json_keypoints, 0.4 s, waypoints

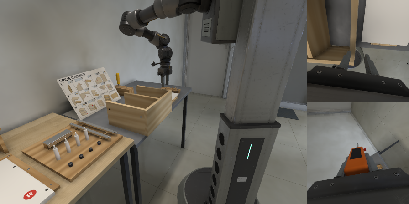R 625 -348 1223, 74 34 -58, -52 -25 -82, 42. L 331 341 933, 0 0 -100, 80 -61 0, 40. Base. Camera -754 423 1279, 92 0 -40, -1 -100 -3
{"right": {"points": [536.0, -389.3, 1292.1, 641.1, -340.4, 1248.3, 608.9, -355.6, 1197.7]}, "left": {"points": [330.8, 341.5, 1053.1, 354.8, 323.1, 933.2, 307.2, 359.4, 933.1]}, "base": [0.0, 0.0, 0.000]}

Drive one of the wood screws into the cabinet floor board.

{"right": {"points": [535.3, -390.1, 1292.6, 638.0, -342.4, 1245.1, 611.0, -355.1, 1202.6]}, "left": {"points": [321.1, 364.4, 1050.6, 347.6, 349.6, 930.7, 295.4, 378.9, 930.5]}, "base": [-0.1, 0.0, 0.000]}
